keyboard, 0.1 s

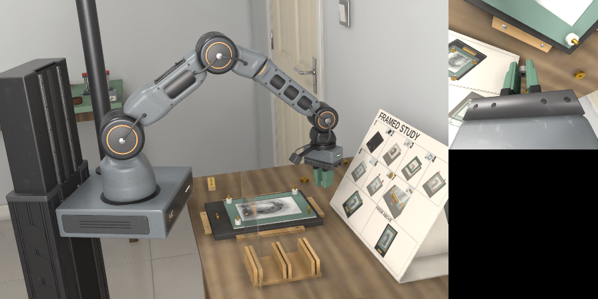R 231 636 1492, 0 100 0, -70 0 71, 14. Base. Camera 711, -3 33 94, 100 8 0

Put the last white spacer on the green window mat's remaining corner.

> a10 r1 s15 e9 x13
